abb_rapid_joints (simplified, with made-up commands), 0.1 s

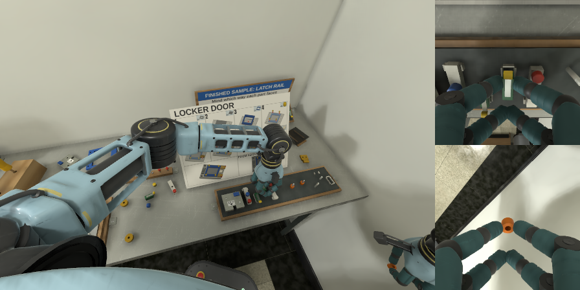R joints 73 103 -97 137 65 -83 55, 267 -421 92, -8 -25 -97, 96 -29 0, 9, tips 18 -12 130, 19 14 131, -19 5 131, -19 -8 131. L joints 72 2 -92 71 -95 80 6, 420 -79 50, -17 -9 -98, 46 -89 0, 6, tips 18 11 130, 19 -10 131, -19 -5 130, -19 5 130. Torso joints 768. Base. Camera 127 16 613, 61 16 -77, 25 -97 0
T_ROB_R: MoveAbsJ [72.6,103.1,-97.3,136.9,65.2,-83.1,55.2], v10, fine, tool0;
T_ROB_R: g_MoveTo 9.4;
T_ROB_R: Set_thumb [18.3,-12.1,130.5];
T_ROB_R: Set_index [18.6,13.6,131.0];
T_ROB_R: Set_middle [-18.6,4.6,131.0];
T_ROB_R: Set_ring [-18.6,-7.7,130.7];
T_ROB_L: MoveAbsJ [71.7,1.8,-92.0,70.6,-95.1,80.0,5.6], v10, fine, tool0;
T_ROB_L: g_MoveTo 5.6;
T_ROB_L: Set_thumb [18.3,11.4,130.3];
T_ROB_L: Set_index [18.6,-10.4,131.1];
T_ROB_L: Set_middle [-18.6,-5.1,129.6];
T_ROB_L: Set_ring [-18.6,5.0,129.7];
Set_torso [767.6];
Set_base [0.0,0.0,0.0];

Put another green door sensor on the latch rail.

T_ROB_R: MoveAbsJ [72.6,103.2,-97.3,137.0,65.2,-83.0,55.2], v10, fine, tool0;
T_ROB_R: g_MoveTo 0.0;
T_ROB_R: Set_thumb [18.3,-9.5,129.5];
T_ROB_R: Set_index [18.6,9.4,128.6];
T_ROB_R: Set_middle [-18.6,-0.7,128.7];
T_ROB_R: Set_ring [-18.6,-2.5,128.6];
T_ROB_L: MoveAbsJ [70.3,1.7,-90.7,67.3,-92.6,80.1,1.8], v150, fine, tool0;
T_ROB_L: g_MoveTo 0.0;
T_ROB_L: Set_thumb [18.3,-6.8,121.8];
T_ROB_L: Set_index [18.6,18.0,114.2];
T_ROB_L: Set_middle [-18.6,19.2,114.1];
T_ROB_L: Set_ring [-18.6,-19.2,114.1];
Set_base [0.0,0.2,0.0];
